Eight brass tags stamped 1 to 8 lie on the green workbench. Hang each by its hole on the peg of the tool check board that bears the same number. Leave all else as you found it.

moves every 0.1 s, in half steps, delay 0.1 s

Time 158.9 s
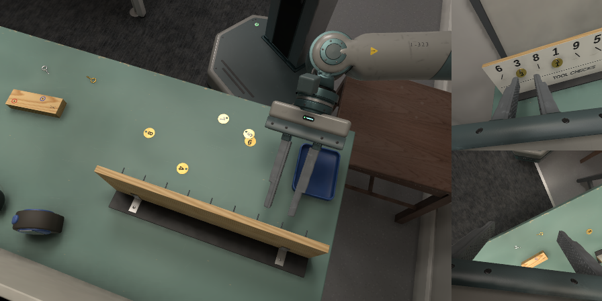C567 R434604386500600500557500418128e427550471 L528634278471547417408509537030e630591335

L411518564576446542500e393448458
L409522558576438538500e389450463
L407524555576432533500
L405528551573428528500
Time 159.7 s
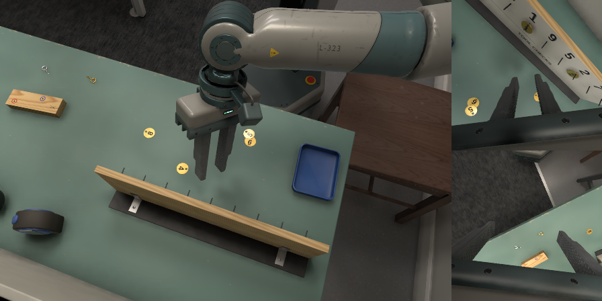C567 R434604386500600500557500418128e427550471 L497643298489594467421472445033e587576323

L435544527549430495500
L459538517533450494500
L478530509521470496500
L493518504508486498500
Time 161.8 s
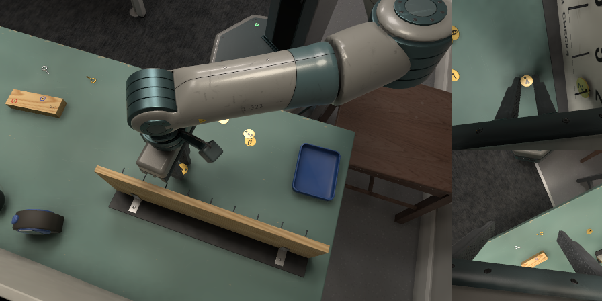C567 R434604387500600500557500418128e427550471 L483655303500600501461501408024e563581323

L498504501497502499500
L496498502492508502500
L495486503482524505500
L492472502474540507500
L488462504464552505500e533478499
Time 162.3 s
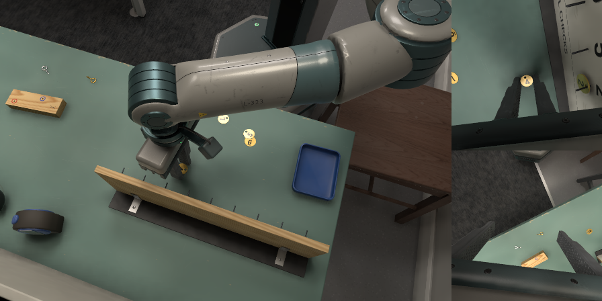C567 R434604386500600500557500418128e427550471 L483655303499600496455496411024e565580323

L482460505461558502500e530474501
L478464505457560500500
L474466502455560496500
L471468501455558492500
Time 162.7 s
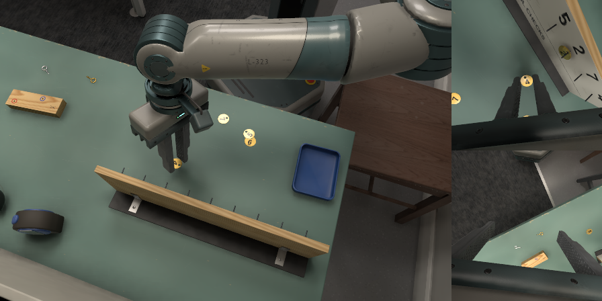C567 R434604387500600500557500418128e427550471 L480648304491596474428475435024e569575323

L468470503453556488500
L468470503452554486500
L467472501451552483500
L464474500449550479500e482480505
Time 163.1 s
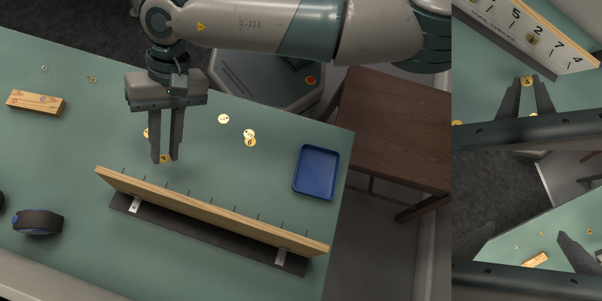C567 R434604386500600500557500418128e427550471 L475642304483585451409467474024e568573324

L463476499447548476500
L461478495446544474500
L462480492447540471500
L462484488445538468500
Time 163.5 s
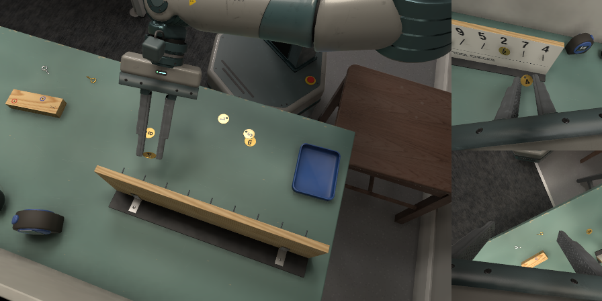C567 R434604386500600500557500418128e427550471 L469637304476569431403479513024e562569325

L464486483445534468500
L469492480450528469500
L476498479460520475500e482520500
L485502483476512483500e494528496
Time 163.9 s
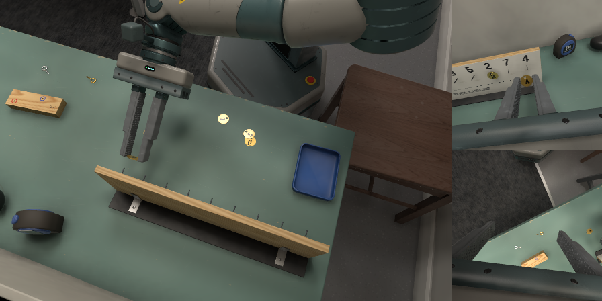C567 R434604386500600500557500418128e427550471 L463634301471548417407507537024e553568327

L489504488486506491500
hold
hold
hold
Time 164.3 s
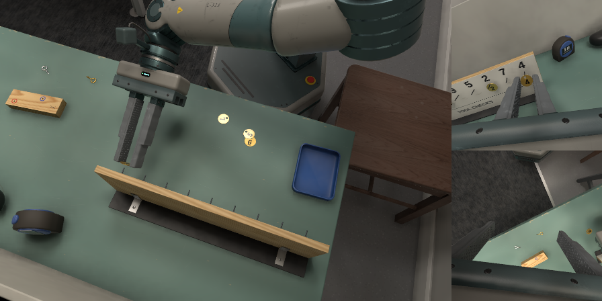C567 R434604386500600500557500418128e427550471 L461634298470540414410519540024e551571327

hold
L499502498
L497504495
L495504491
L493504490
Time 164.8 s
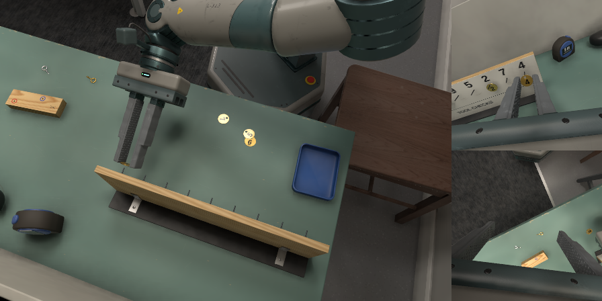C567 R434604386500600500557500418128e427550471 L461634298470540414410519540024e551571327

L492504488
L492504488
L494504488
L495502489
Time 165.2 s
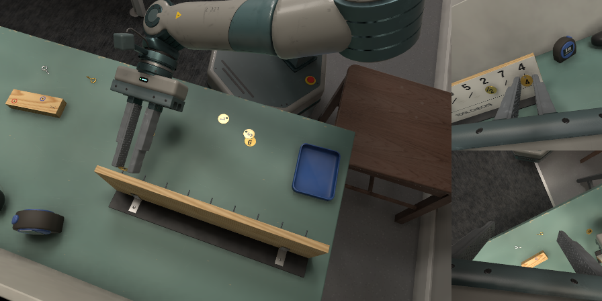C567 R434604386500600500557500418128e427550471 L460635295470540414410519540024e551572327

hold
hold
hold
L496502502500500500506
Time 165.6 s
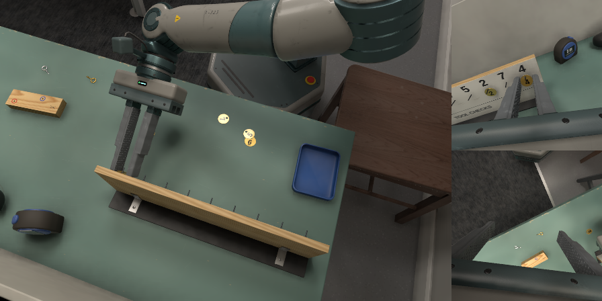C567 R434604386500600500557500418128e427550471 L460635294470540414410519540024e551572327

hold
hold
L500500509
L506498520
